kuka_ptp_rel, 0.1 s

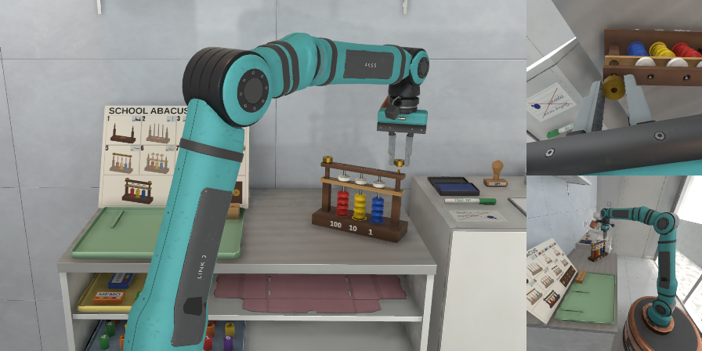R joints 28 14 82 0 83 -27, 719 -349 199, 0 0 -100, 1 100 0, 24. Camera -659 -412 599, 91 27 -31, 28 -96 0

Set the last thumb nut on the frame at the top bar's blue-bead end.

PTP_REL {A1 0.01, A2 0.06, A3 0.14, A4 0.01, A5 -0.12, A6 2.23}
GRIP(0.0)
